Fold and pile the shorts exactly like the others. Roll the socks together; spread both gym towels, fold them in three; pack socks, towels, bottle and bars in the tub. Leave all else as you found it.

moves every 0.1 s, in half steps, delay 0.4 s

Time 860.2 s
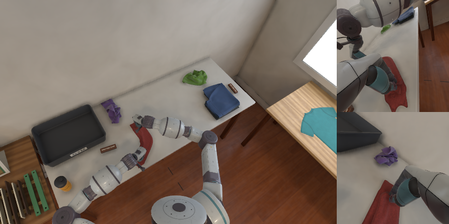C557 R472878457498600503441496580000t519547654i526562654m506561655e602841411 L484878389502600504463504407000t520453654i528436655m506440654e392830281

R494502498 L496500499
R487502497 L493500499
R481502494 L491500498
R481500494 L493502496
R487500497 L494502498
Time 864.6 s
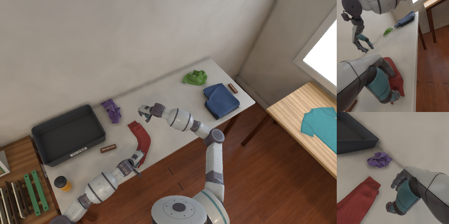C557 R487858467499600502429497571050t521523653i529594655m506593654e613832411 L480878383504599510463511408052t521478653i530406654m506406654e388832270

R582464528498482499500 L498502499
R576466525498484499500
R548478515498490499500e521484494
R516492506
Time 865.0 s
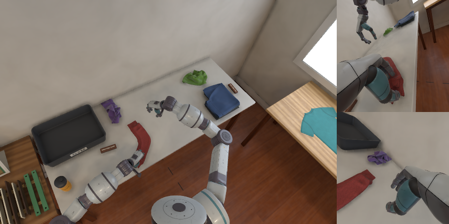C557 R504850473499600501421498561050t521523653i529594655m506593654e624828409 L480878383504599510463511408052t521478653i530406654m506406654e388832270

R500500500498500499500
R497502500
hold
hold
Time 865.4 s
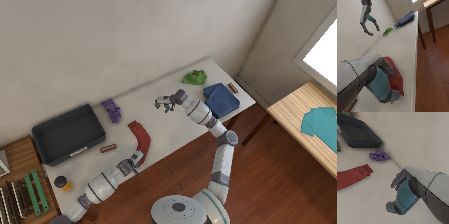C557 R519843478499600501414499552050t521523653i529594655m506593654e632826406 L480879382504599510463511408052t521478653i530406654m506406654e388832270

L501498498
hold
hold
hold
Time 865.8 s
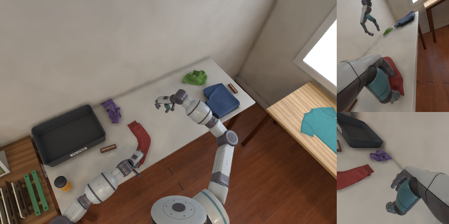C557 R519843478500600500414500552050t521523653i529594655m506593654e632825407 L479879382504599510463511408052t521478653i530406654m506406654e388832270

L502498501
hold
L500502500
L500508500
L500510500
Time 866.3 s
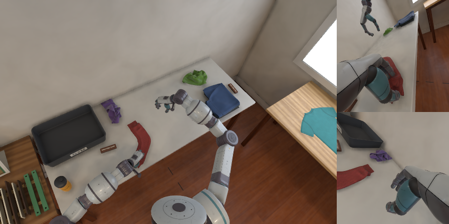C557 R519843478500600500414500552050t521523653i529594655m506593654e632825407 L480878382504599510463511408052t521478653i530406654m506406654e388832270

L500510500
hold
L500504500
hold
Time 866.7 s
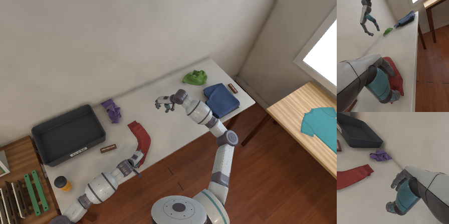C557 R519843478500600500414500552050t521523653i529594655m506593654e632825407 L480879382504599510463511408052t521478653i530406654m506406654e388832270

hold
Lt500495500i500503500m500503500
L500502503t500493500i500504500m500505500
L502502504499500502500i500504500m500505500
L502502504t500495500i500504500m500505500
L502502504t500496500i500504500m500505500
